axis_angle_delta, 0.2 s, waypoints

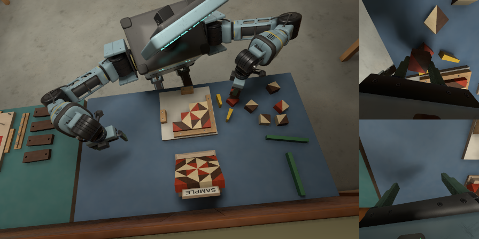R 457 -381 171, -1 0 -100, 0 100 0, 110. L 374 256 108, 0 -1 -100, 77 -64 0, 47. Base. Camera 784 -107 937, -39 5 -92, 32 94 -9

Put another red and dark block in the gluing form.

right position: 0.0 0.0 0.0
left position: -1.3 -4.9 0.1; rotation: -0.01 0.01 -1.00 19.4; gripper: 3.7
base: 0.0 0.0 0.0
